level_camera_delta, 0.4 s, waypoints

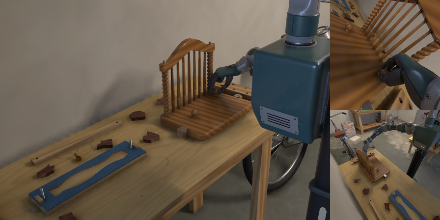R 202 701 1528, -34 94 10, -94 -34 2, 20, tips 17 34 125, 23 70 127, 3 68 127, -10 40 66, -21 39 59. Base. Camera 1558, -2 46 89, 100 5 0

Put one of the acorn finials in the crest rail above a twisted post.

R502495498500500500485t498512497i500497499m501495499r501500499l501500499 B500499500
